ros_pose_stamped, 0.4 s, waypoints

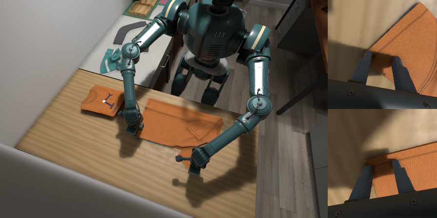R 588 -122 800, 0 1 -100, -98 -21 0, 35. L 591 234 797, -2 1 -100, -98 -22 1, 36. Base. Camera 816 183 1673, -43 -25 -87, -52 86 1
right_pose: {position: {x: 0.5877, y: -0.1219, z: 0.7999}, orientation: {x: -0.778, y: 0.629, z: 0.001, w: 0.003}}
right_gripper: {position: 0.0351}
left_pose: {position: {x: 0.5915, y: 0.2338, z: 0.7972}, orientation: {x: 0.780, y: -0.626, z: -0.009, w: 0.001}}
left_gripper: {position: 0.0356}
base: {forward: 0.0000, left: 0.0000, turn_left: 0.000}

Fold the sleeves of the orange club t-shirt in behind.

right_pose: {position: {x: 0.5878, y: -0.1214, z: 0.7939}, orientation: {x: -0.778, y: 0.628, z: 0.001, w: 0.003}}
left_pose: {position: {x: 0.5915, y: 0.2337, z: 0.7912}, orientation: {x: 0.780, y: -0.625, z: -0.009, w: 0.001}}
base: {forward: -0.0001, left: 0.0000, turn_left: 0.000}
